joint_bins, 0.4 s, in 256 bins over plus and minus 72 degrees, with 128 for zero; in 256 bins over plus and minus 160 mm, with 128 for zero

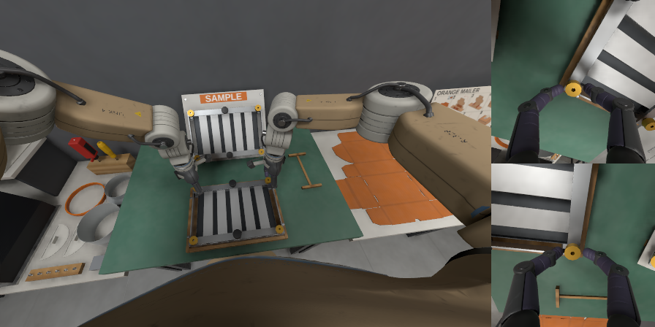R joints 82 12 -101 80 -76 -6 155, 398 -143 54, 0 0 -100, 100 5 0, 31, tips 0 -24 146, 0 23 146. L joints 100 2 -134 86 -47 12 -155, 402 134 55, 0 0 -100, -87 -50 0, 31, tips 0 25 146, 0 -23 147. Torso joints 606. Base. Camera 90 -10 606, 58 -8 -81, -14 -99 0

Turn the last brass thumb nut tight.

136 126 114 131 139 137 52 72 128 128 128 128 128 128 119 134 145 125 112 120 200 73 128 128 128 128 128 128 128 128 128 128
